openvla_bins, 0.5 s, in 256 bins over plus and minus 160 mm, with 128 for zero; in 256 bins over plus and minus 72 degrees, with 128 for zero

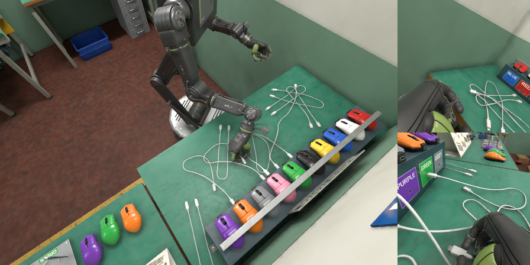R 201 129 898, 29 79 54, -88 45 -19, 2, tips 19 33 107, 19 56 108, 7 44 67, -10 40 59, -21 40 54. L 356 -392 1062, 18 98 -1, -98 18 -4, 10, tips 17 -29 106, 17 -65 108, 6 -43 74, -10 -40 66, -21 -39 59. Base. Camera 855, -5 -48 -87

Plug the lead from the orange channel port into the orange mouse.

116 120 100 128 127 127 0 128 125 130 127 131 131 128 129 125 128 129 126 128 129 126 128 128 128 128 128 128 26 128 128 128 128 128 128 128 128 128 128 128 128 128 128 128 128 128 128
